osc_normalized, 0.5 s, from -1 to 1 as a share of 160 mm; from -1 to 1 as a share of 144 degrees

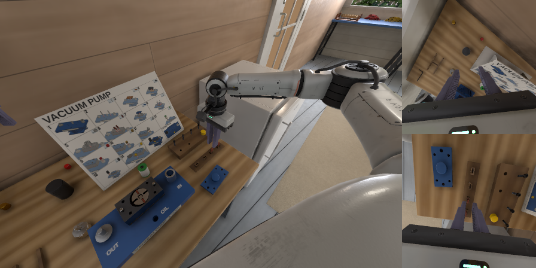R 484 -247 847, 0 0 -100, 93 37 0, 18. L 540 282 1088, 0 0 -100, 91 -41 0, 54. Base. Camera 143 -34 1310, 63 -29 -72, -42 -91 0

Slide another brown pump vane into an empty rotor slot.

[-0.018, -0.004, -0.169, 0.000, 0.000, 0.000, 0.72, 0.000, 0.000, 0.000, 0.000, 0.000, 0.000, 0.15, 0.000, 0.000, 0.000]
